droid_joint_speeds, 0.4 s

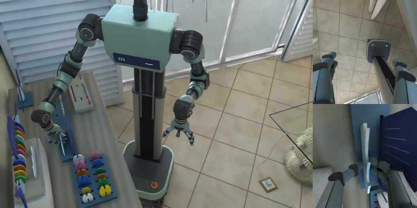R joints -6 30 80 40 -84 -133, 343 -399 57, -12 18 -98, -58 79 21, 12, tips 0 -12 145, 12 17 146, -12 16 147. L joints -27 12 138 11 -110 99, 260 259 219, 0 0 -100, 0 -100 0, 126, tips 0 75 145, 12 -74 147, -12 -74 147. Torso joints 918. Base. Camera 1146 345 1375, -68 -16 -72, -26 97 3

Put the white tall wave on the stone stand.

[0.01, 0.00, -0.01, 0.00, 0.00, -0.01, 1.00, 0.000, 0.027, -0.010, 0.000, -0.013, 0.000, 0.000, -0.012, 0.000, 0.00, 0.00, 0.00, 0.00, 0.00, 0.00, 0.00, 0.000, 0.000, 0.000, 0.000, 0.000, 0.000, 0.000, 0.000, 0.000, 0.000, 0.000, 0.000, 0.000]
